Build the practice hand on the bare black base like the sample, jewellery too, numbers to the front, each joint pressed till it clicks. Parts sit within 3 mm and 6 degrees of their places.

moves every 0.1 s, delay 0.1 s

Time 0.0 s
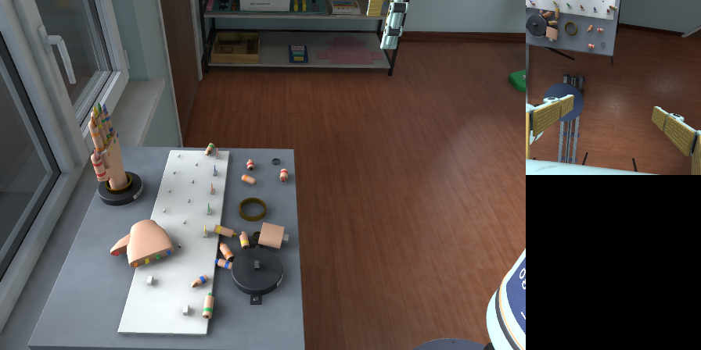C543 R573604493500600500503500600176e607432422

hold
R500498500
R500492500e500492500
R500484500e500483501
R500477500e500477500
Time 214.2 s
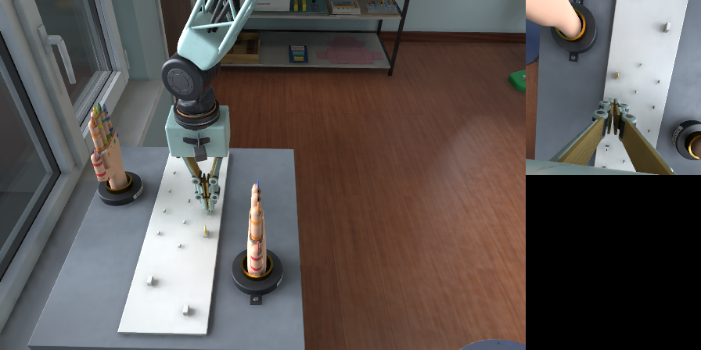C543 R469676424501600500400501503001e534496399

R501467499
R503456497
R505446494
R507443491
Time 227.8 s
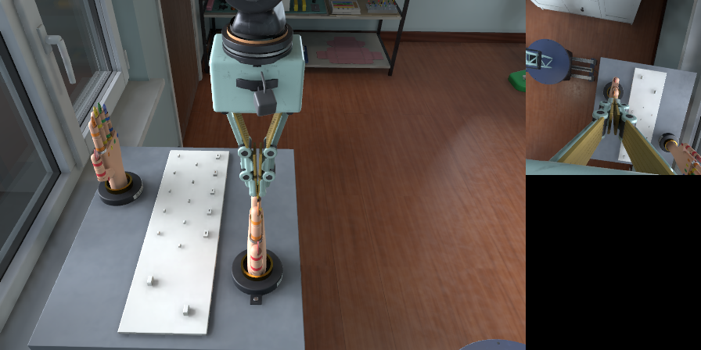C543 R499618378500600501400500501001e562435366

hold
hold
hold
R500502500
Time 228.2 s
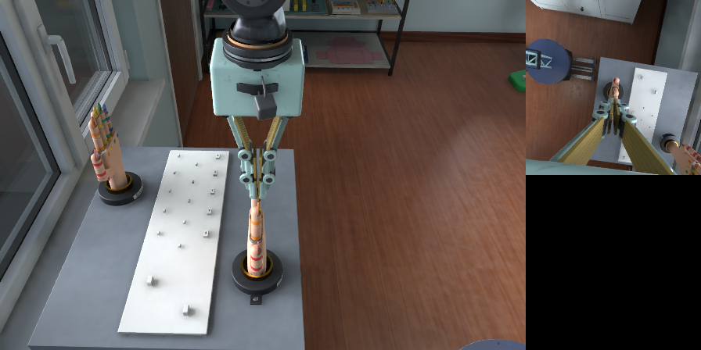C543 R499620378500600501400500501001e561435366

R500503500
R500505500
R500508500
R500510500
R500511500
hold
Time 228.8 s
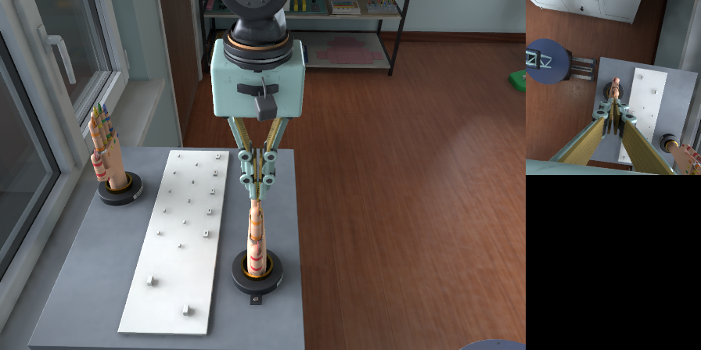C543 R499620378500600501400500501001e561436366

hold
R500507500
R500503500
R500501500
R500499500
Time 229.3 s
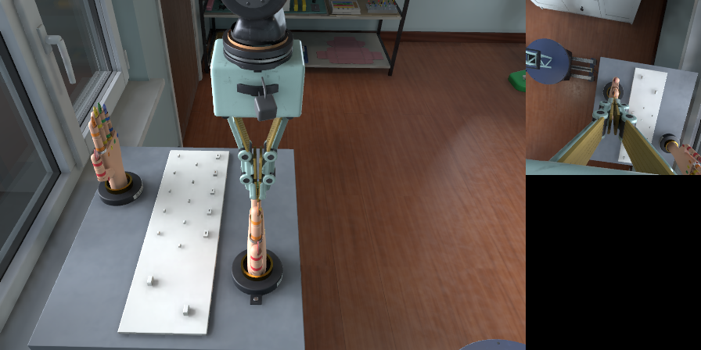C543 R499620378500600501400500501001e561436366

hold
hold
R499499500500500500510
R499499500500500500505
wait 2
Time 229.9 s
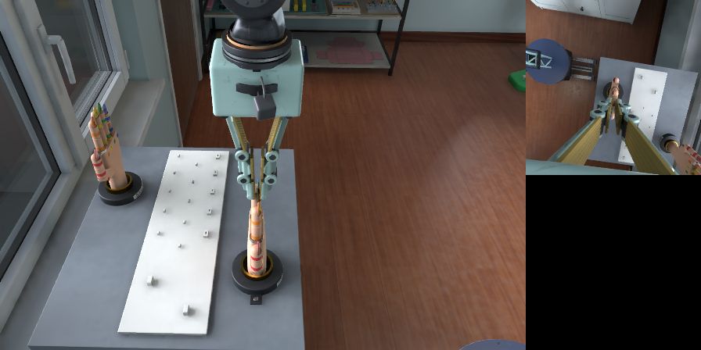C543 R498620378500600501400500501011e561436366

R501496500
R501490500
R507484503
R518481509
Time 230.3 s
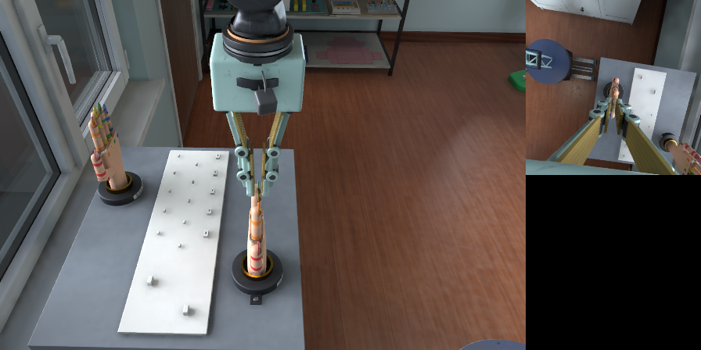C543 R499617378500600501400500501011e562434366

R531489515500500500540
R542503520500500500540
R547518520500500499540
R547525520500500499540
